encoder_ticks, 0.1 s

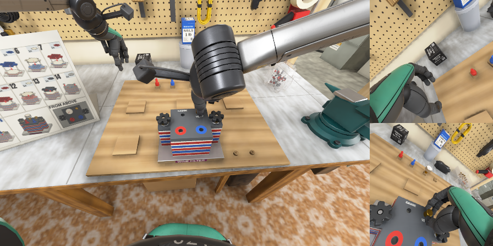R joints 134 28 -112 130 -107 77 -72, 398 -22 132, 10 -2 -99, 99 -8 10, 8, tips 14 37 123, 25 61 125, 6 57 124, -10 40 63, -21 39 57. L joints 127 46 -124 85 86 -57 47, 623 269 149, 0 1 -100, -99 -12 0, 46, tips 15 -17 124, 24 -77 125, 6 -77 125, -10 -40 66, -21 -39 59. Torso joints 291. Base. Head 3 44. Camera 113 4 394, 66 4 -75, 5 -100 0
3576,2365,768,3527,832,2925,1229,8,14,37,123,25,61,125,6,57,124,-10,40,63,-21,39,57,3498,2576,640,3021,3026,1405,2586,46,15,-17,124,24,-77,125,6,-77,125,-10,-40,66,-21,-39,59,291,0,0,2048,2083,2547

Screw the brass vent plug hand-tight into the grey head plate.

3558,2207,779,3388,991,3116,1495,0,18,62,113,21,45,120,6,47,120,-10,40,61,-21,40,56,3496,2573,641,3016,3028,1405,2585,45,16,-16,124,24,-78,125,6,-77,125,-10,-40,66,-21,-39,59,291,0,0,2048,2083,2546
